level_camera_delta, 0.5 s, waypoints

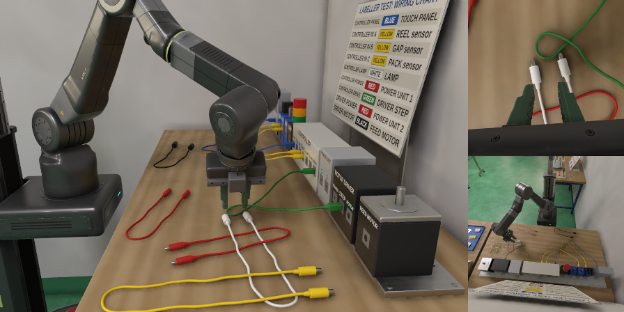R 0 328 723, -2 90 43, 100 -1 7, 30. Base. Camera 1242, 0 30 95, 100 1 0

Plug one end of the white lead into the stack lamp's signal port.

R484505503499485501500 B500500500
